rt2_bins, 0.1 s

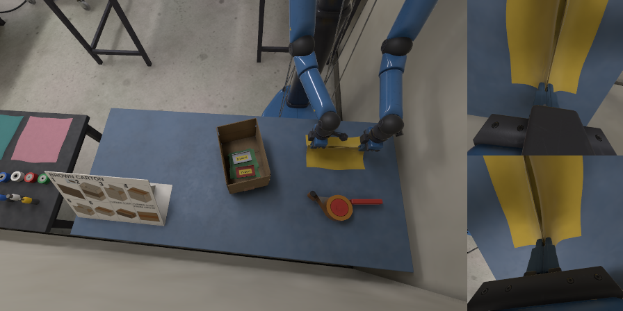R 513 -41 63, 2 1 -100, 100 1 2, 4. L 511 177 62, 1 0 -100, -100 -1 -1, 3. Base. Camera 951 -317 1067, -34 -9 -94, -9 99 -6

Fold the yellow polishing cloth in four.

0 131 128 136 128 126 128 238 132 128 136 128 126 128 255 128 128 128
